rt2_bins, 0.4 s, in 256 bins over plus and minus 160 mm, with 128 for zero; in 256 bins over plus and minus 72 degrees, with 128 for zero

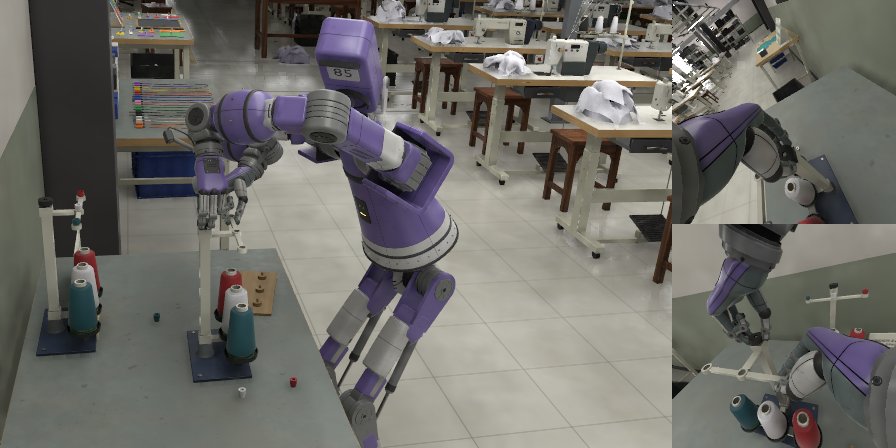R 454 61 309, 21 68 -70, 96 -30 0, 0, tips 15 36 124, 16 54 126, 6 45 63, -10 43 55. L 543 112 339, 5 -2 -100, -21 -98 1, 22, tips 16 -28 124, 24 -65 125, 6 -65 125, -10 -40 60. Base. Camera 1189 1596 985, -52 -77 -37, -84 53 6

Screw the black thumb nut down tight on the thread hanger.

0 128 128 128 128 128 128 255 128 128 128 128 128 128 128 128 128 128 128 128 127 128 128 128 128 56 236 128 126 127 128 128 128 128 128 128 128 127 127 128 128 128
